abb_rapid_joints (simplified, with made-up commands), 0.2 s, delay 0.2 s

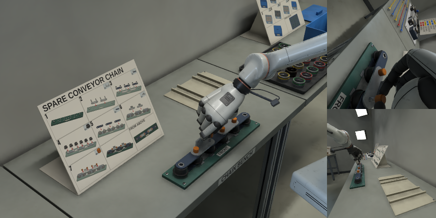R joints -44 -5 125 38 36 -113, 380 415 80, 38 10 -92, -25 97 1, 5, tips 25 47 155, 26 82 156, 9 64 89, -15 61 79, -31 60 72. Torso joints 414. Base. Camera -556 1233 968, 70 -47 -54, -54 -84 3
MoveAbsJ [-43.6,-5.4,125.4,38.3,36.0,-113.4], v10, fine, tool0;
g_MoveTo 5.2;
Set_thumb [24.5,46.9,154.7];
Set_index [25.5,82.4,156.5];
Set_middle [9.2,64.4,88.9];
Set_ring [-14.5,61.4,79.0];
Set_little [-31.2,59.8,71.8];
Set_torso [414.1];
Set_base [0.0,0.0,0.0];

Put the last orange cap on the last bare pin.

MoveAbsJ [-43.6,-4.7,126.3,41.4,34.8,-115.9], v80, fine, tool0;
g_MoveTo 0.2;
Set_thumb [25.2,51.4,153.2];
Set_index [26.1,77.7,154.4];
Set_middle [9.2,64.5,88.9];
Set_ring [-15.1,61.2,79.3];
Set_little [-31.2,59.8,72.8];
